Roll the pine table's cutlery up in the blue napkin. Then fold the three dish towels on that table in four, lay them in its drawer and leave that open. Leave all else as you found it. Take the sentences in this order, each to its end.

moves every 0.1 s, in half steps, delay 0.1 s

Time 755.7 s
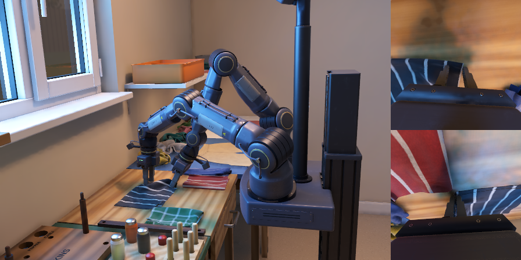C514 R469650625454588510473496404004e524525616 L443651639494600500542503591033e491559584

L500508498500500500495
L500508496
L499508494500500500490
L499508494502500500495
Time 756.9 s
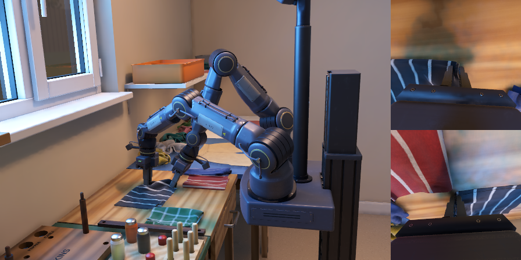C514 R469650625454588510473496404004e524525616 L442651637494600500542503591014e491558583

hold
hold
hold
hold
hold
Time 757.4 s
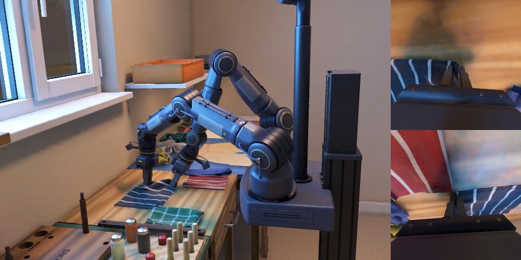C514 R469650625454588510473496404004e524525616 L442651637494600500542503591017e491558583

hold
L502508496500500500495
L501506494
L501508494500500500492
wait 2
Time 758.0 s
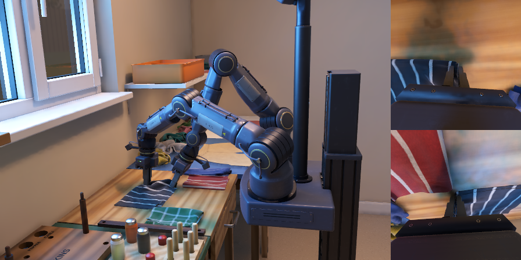C514 R469650625454588510473497404004e524525616 L442651636493600500542503591010e490558583

hold
L502506496500500498495
L501506494500500498495
hold
L502508496
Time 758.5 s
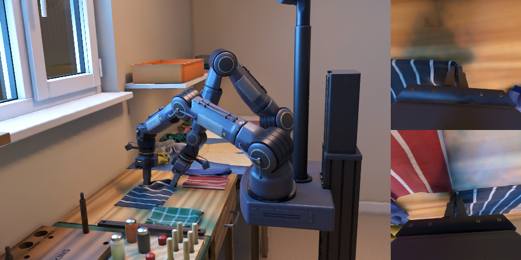C514 R469650625454588510473496404004e524525616 L442651636494600500542502591006e490558582

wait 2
R502498500 L496500496500494500500
R502492498 L490492495500490500500
R500482496 L485478492500486500500
R499474492 L483464490500484500500
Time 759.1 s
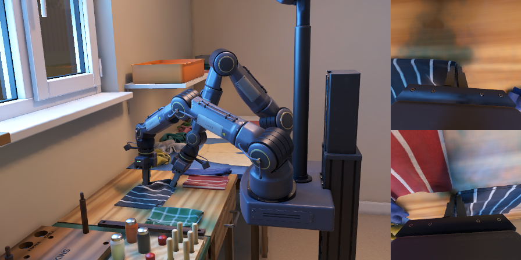C514 R469649625454588510473497404004e526524614 L440650635494600500538502593005e490558582

R498466486500500500500 L485458486502488500500
R496464483498500498500 L488460483502492500500
R496464479 L490462479504494500500
R496464477498500498500 L490462477506494499500
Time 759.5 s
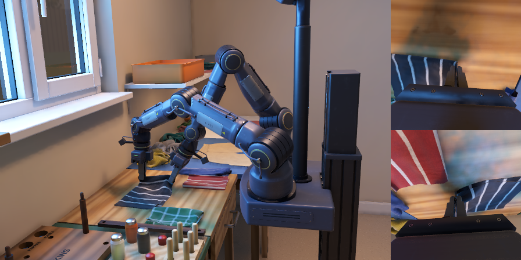C514 R468642622455589509472496404004e533521607 L437642632495600500530501595005e490553578

R495466473498500498500 L491464475506496499500
R493470471496500498500 L489466473506496499490
R493472469496500498500 L489468469506496497500
R491474469496500496500 L490472467507496495500
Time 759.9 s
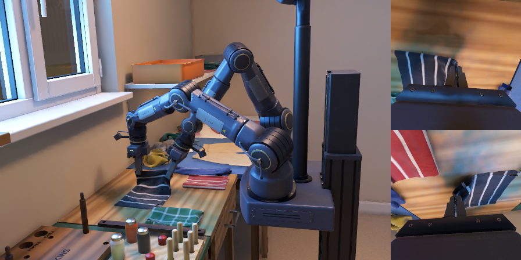C514 R465634615457590507473494404004e539520600 L434634626497600505526496596005e489548571

R492480465497500494500 L488480462507498495500
R490488463497500492500e508518461 L488486460507498493500
R490492461497500492500 L486490458509498493500
R490496461499500492500 L486494458509498495500
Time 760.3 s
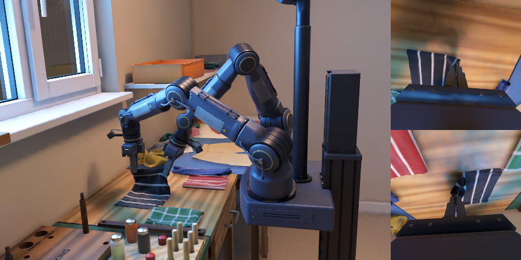C514 R463632609461592505472494404004e541523592 L432631618502600509524491597005e486545563

R490498461499500490500 L486496458511498495500
R490498461497498490500 L488498458511498493500
R490504461497498490500 L488504460509498493500
R492510463501500490500 L488512462509498493500
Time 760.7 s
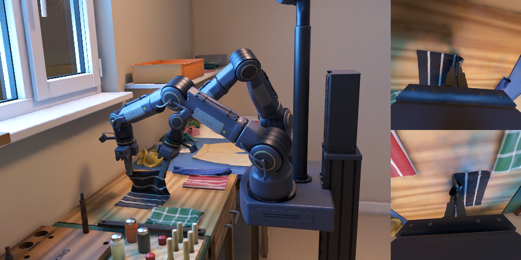C514 R460631600468595504472494404004e540528586 L429630609506598516522483596005e483545554

R492516465503500490500 L490518463509498493500
R492522467503500488500 L492522465509496493500
R493524471503500488500 L492526467509496495500
R493524471503500490500 L491528469509498495500
